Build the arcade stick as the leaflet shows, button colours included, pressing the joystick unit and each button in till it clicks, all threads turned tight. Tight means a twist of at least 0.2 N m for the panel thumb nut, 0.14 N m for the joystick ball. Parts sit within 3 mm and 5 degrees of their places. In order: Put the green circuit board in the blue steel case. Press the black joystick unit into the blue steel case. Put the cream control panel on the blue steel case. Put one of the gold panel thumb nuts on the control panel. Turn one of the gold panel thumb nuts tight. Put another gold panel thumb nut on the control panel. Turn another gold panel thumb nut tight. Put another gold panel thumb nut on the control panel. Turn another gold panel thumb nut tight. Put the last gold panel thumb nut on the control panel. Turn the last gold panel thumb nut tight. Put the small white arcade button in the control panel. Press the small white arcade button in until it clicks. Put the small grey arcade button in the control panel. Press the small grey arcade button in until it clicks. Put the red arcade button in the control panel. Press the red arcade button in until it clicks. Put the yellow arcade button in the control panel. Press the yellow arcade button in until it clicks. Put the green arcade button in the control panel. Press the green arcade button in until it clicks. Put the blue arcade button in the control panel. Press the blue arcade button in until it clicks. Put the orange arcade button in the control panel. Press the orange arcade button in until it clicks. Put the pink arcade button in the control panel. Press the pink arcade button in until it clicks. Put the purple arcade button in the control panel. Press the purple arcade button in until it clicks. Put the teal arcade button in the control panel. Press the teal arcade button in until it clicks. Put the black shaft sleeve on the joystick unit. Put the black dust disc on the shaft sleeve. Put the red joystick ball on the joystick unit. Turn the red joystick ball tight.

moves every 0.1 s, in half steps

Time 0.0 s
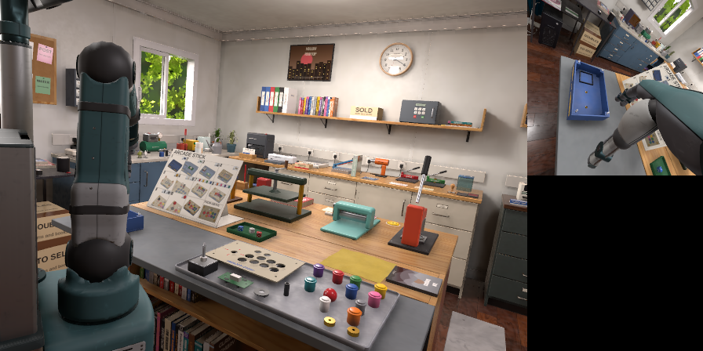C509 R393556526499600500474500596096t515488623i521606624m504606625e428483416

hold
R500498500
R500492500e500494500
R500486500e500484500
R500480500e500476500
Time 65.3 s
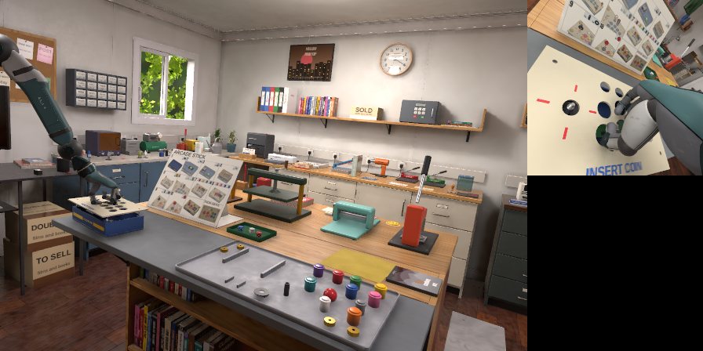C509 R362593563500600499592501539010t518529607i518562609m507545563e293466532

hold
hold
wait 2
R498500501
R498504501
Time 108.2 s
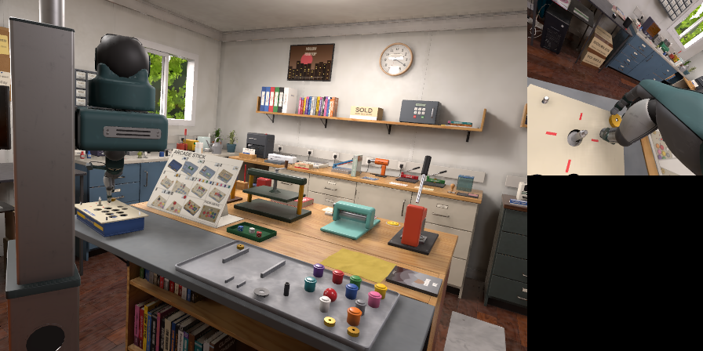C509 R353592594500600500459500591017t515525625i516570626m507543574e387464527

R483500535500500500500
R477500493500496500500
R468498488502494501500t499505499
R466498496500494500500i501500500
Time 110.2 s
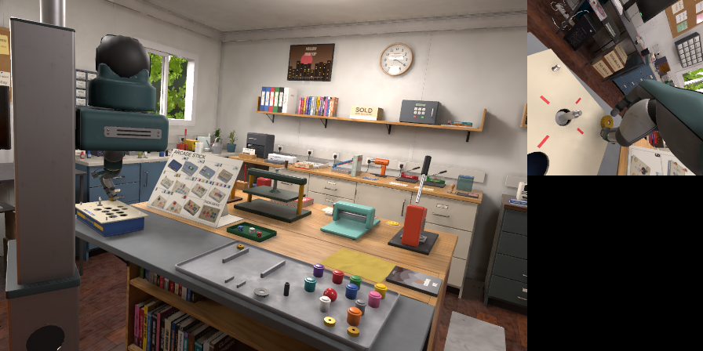C509 R354592596518596522429497570013t515527624i515567625m507543574e386465527

R501504498
R500502500500500500500t499495501
Rt500498500
hold
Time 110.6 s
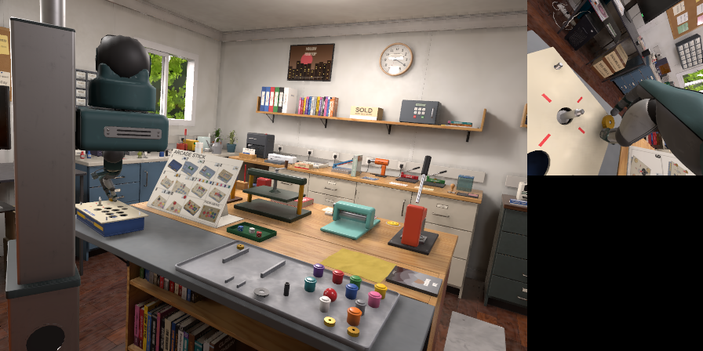C509 R354592596519596523429497570017t515525625i516569626m507544574e386465527

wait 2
Rt500506500i500494500
hold
R500500500499502502500i500494500
Rt500499500i500493500
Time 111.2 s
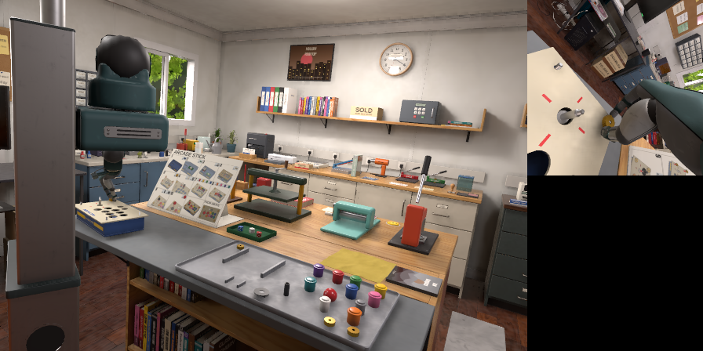C509 R354592596519596522429497570011t515528625i516565626m507544574e386465527

R500500500499502502500t501506498i501492498
R500500500498502501500t502522493i503479492m500500497
R502500499498504501500t504535485i506468483
R502500499494510507500t505539482i508465480m500500497
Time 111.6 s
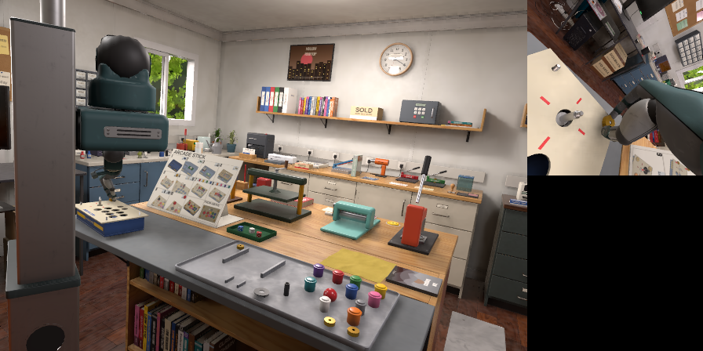C509 R354592596518596521430497572008t515530624i515561625m507544572e386465527

R502498501491516510500i508464480m500500497
R502498501490518512500m500500497
R502498501490520512500t506538482m500500497
R504498501492520512500m500500497
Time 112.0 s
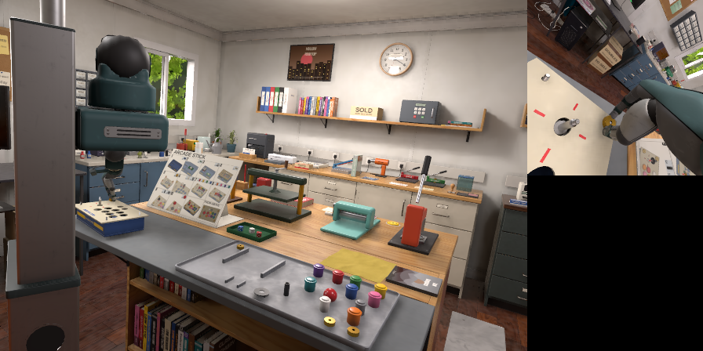C509 R354592596512599512441497580007t513530624i515561625m507544569e387465527

R504498501492520512500
R504498501492520512500m500500497
R504498501492518512500
R504498501495518511500t511538482m500500497
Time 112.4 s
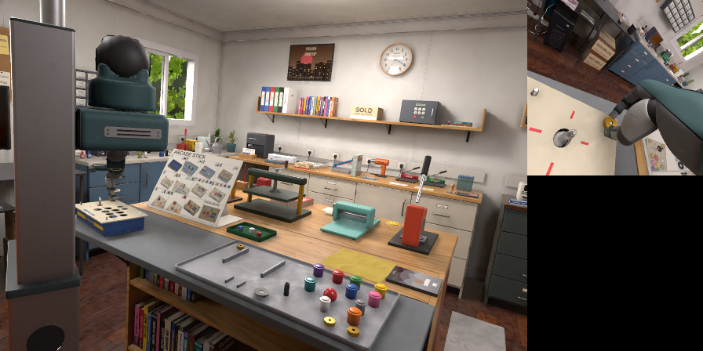C509 R354592596504600505453497588007t510530624i516561625m507544566e387466527

R504498501495518511500
R506498502495518511500
R506500502497518511500t513538482i507465481m500501498
R504500499497518511500
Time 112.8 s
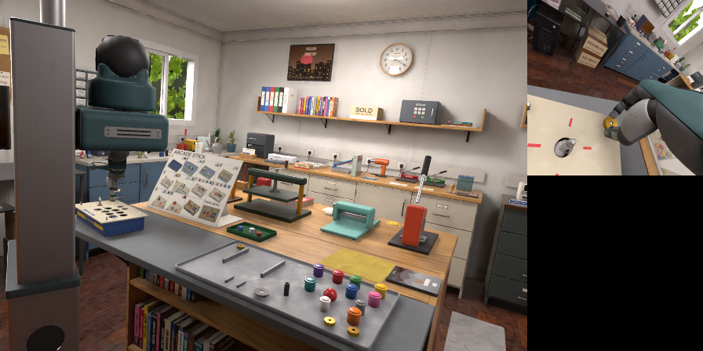C509 R354592596497600501463497593007t509530624i516561625m507544564e388466528

R504498499497516511500
R504500501497516511500
R504500501497516511500t515538482
R504498501497516511500
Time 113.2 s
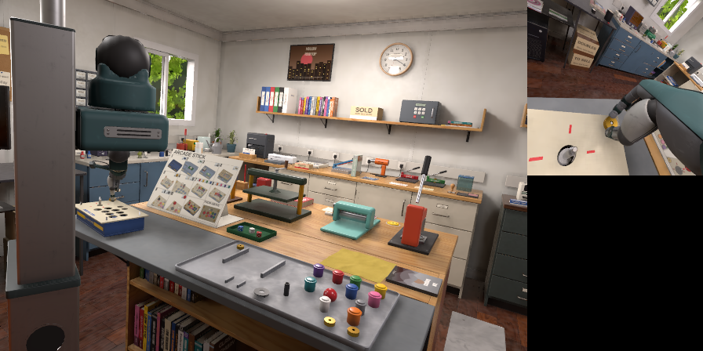C509 R354592596487599500476497597007t508531623i517561625m507545562e389466528

R504500501498514512500
R504500499499514510500t517538481
R504500499499514510500
R504500501499514510500
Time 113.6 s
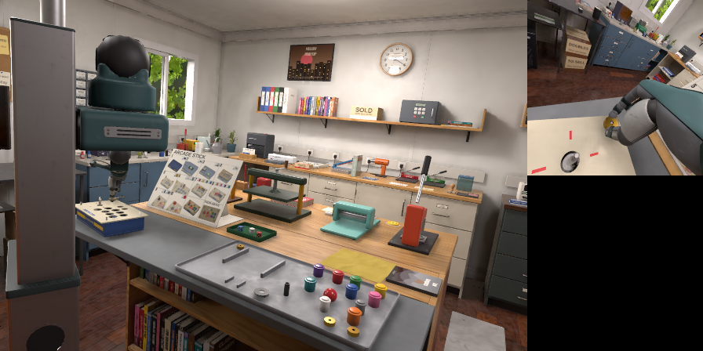C509 R354592596479598500487497599007t509531623i517561625m507545562e389466528

R504500501499512510500
R502500501500508506500
Rt518538481
hold
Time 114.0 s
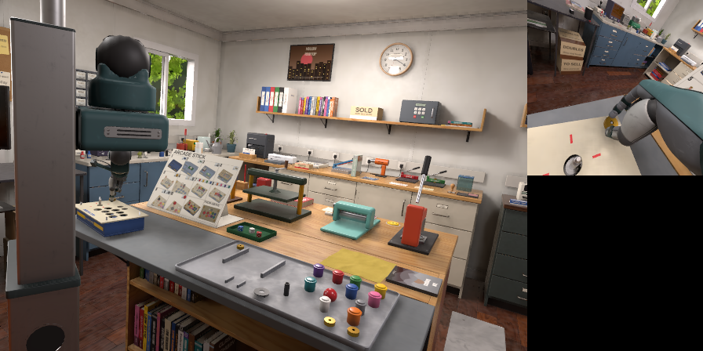C509 R354592596474597501492497600007t509531623i517561625m507545562e389466528

hold
R504498501501498498500t510521494i502481493
R504498501500494494500t499500500i500499500
R504498501500492492500t499498500i500502500
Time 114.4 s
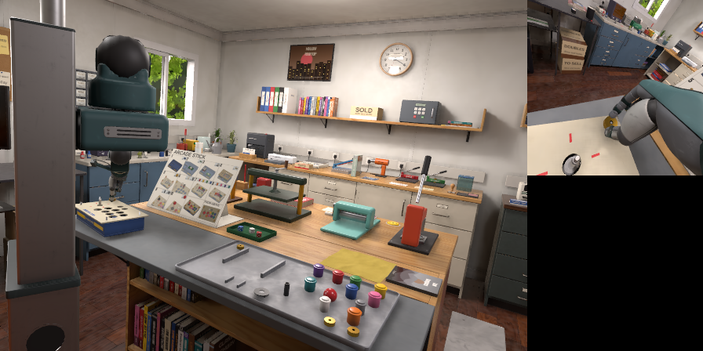C509 R354592596477597500490497599009t509530624i516562626m507545562e389466528

R502498501500490492500t499496500i500504500
R500496500503478484500t502490500i500510500m500499503
R496494499506466475500t505490500i499511499m500498507
R494496498509460471500t505494500i499506499m500498507
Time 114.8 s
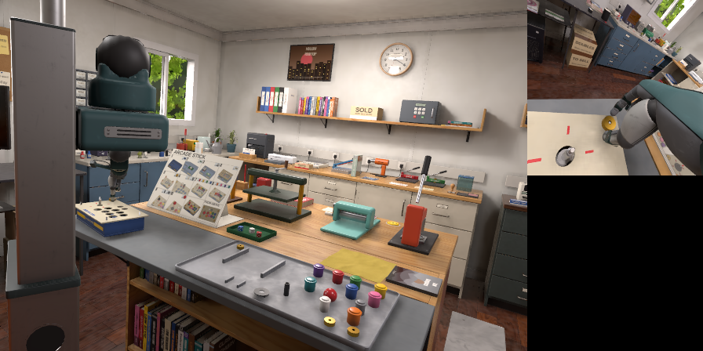C509 R354592596489599500474497596021t510522624i516571626m507544565e389465528

R494498498511460472500t504499501i499501500m499499507
R494500498512460472500m499500505
R495500496516458474500t502504500i500496500m499500504
R495500494518460474500t502511498i501491498
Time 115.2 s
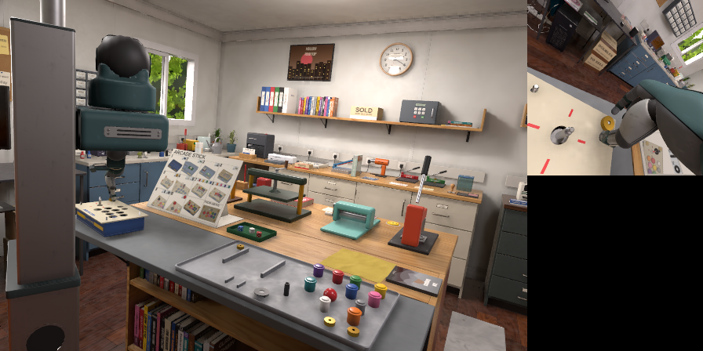C509 R354592596509599510445497583022t514521625i515572626m506543573e387465527

R495500494518462476500t501503500i500497500
R497504495511476484500t501510498i501491498m500501499
R501506498t500497501i499503501m500501501
Ri499502501
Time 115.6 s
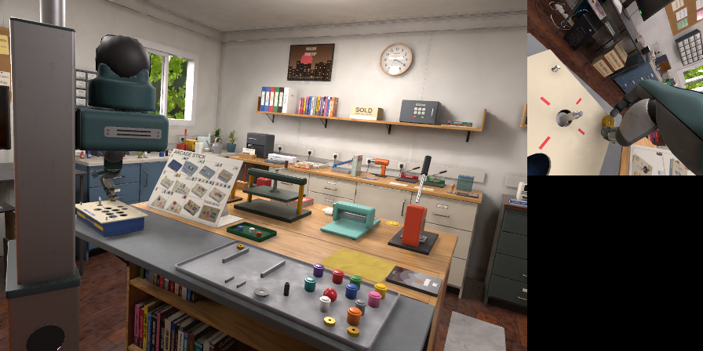C509 R354592596518596520430498572011t515528623i516565624m506544573e386465527

R500502500t500495501i499504501
Rt500498500
hold
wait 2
Rt500505500i500495500
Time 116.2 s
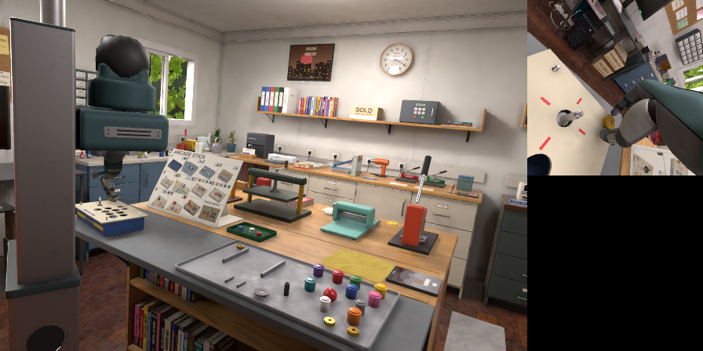C509 R354592596518596520431498572017t515524624i515569625m506544574e386465527

hold
R500498500499502502500i500495500
Rt500499500i500495500
R500500500499502502500i500495500
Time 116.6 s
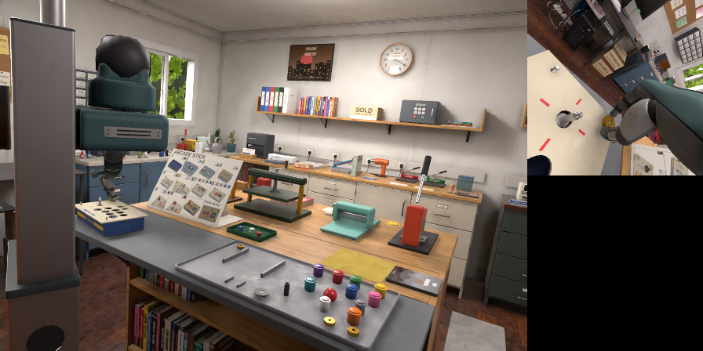C509 R354592596517597520431497573012t515527624i515565626m506544574e386465527

Rt500507498i500493498
R502500501498504501500t502523493i503479492m500500497
R502500501494510507500t504535486i507468484
R502498501493516510500t504537484i507465481m500500497
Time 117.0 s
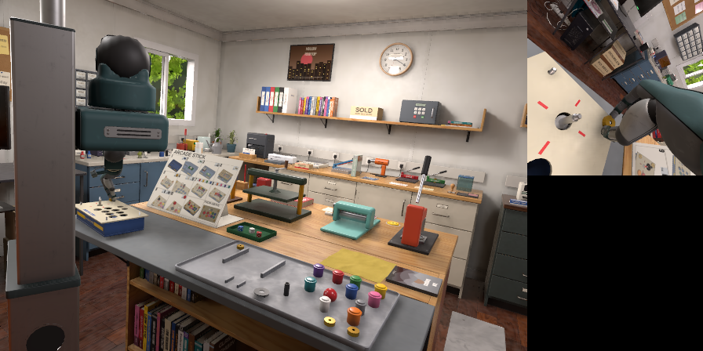C509 R354592596515597517434497575009t516530624i515562625m506544572e386465527

R501498502490518512500t504537483i508464480m500500497
R501498502490520512500m500500497
R502498501492520512500i507465481m500500497
R502498501494520513500m500500497
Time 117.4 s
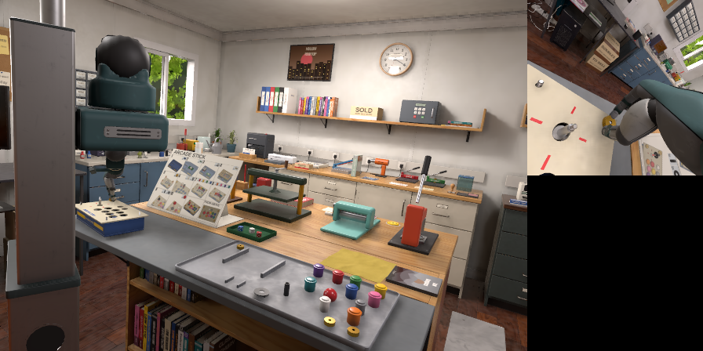C509 R354592596509599509445498583008t515530624i515561625m506544569e387466527

R502498501494518513500
R502498501494518513500m500500497
R502498501494518513500
R502498501495518511500t509537483m500500497
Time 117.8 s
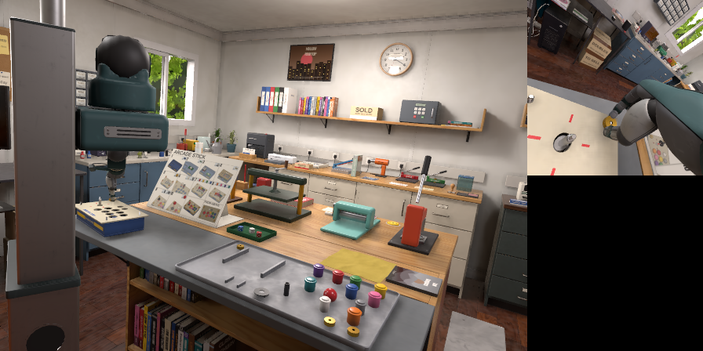C509 R354592596501600504457497590008t512530624i516561625m506544566e388466528

R504500501495516511500
R504500501497516511500m500501498
R504498501497516511500
R504498501497516511500
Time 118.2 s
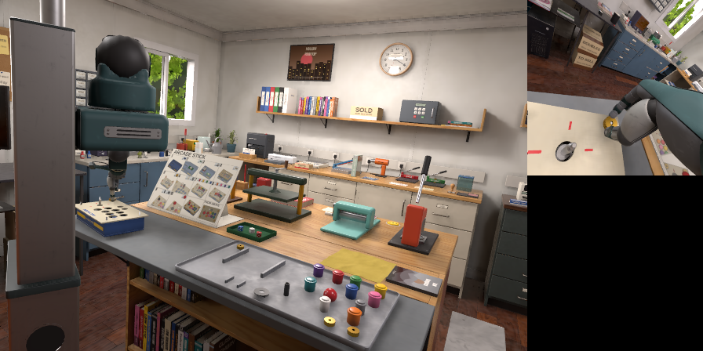C509 R354592596491600500470497595007t510531623i517561625m506545563e388466528

R504500501497516511500t513537483
R504500501497514511500
R504500501499514510500
R504500501498514512500t515537483i506466482
